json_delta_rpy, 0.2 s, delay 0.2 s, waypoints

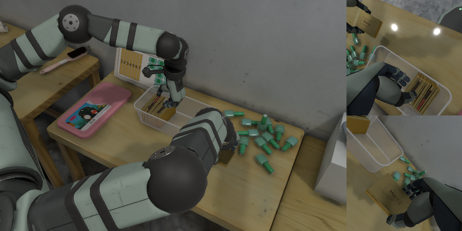R 576 -160 96, -8 -2 -100, 90 43 -8, 55, tips 12 4 104, 18 71 105, 4 72 105, -11 72 102. L 529 85 140, -21 64 -74, -26 70 67, 23, tips 13 -22 104, 18 -57 105, 3 -57 106, -10 -57 102. Base. Camera 180 -550 795, 37 60 -71, 85 -53 -1

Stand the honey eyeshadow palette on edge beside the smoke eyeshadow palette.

{"right": {"position": {"x": -20.4, "y": 14.9, "z": 8.9}, "rotation": {"roll": -2.2, "pitch": 6.4, "yaw": -3.0}, "grip": 0.50, "thumb": {"thumb_x": -0.3, "thumb_y": 22.3, "thumb_z": -2.0}, "index": {"index_x": -0.2, "index_y": -10.8, "index_z": -0.9}, "middle": {"middle_x": -0.6, "middle_y": -6.8, "middle_z": -0.8}, "ring": {"ring_x": 0.3, "ring_y": -3.8, "ring_z": -0.2}}, "left": {"position": {"x": -32.6, "y": -11.5, "z": 14.5}, "rotation": {"roll": 1.4, "pitch": -0.6, "yaw": -17.2}, "thumb": {"thumb_x": -0.1, "thumb_y": -0.1, "thumb_z": 0.0}, "index": {"index_x": 0.0, "index_y": 0.2, "index_z": 0.0}, "middle": {"middle_x": 0.0, "middle_y": -0.2, "middle_z": 0.1}, "ring": {"ring_x": 0.0, "ring_y": 1.0, "ring_z": 0.0}}, "base": {"forward": 0.1, "left": -0.2, "turn_left": 0.0}}
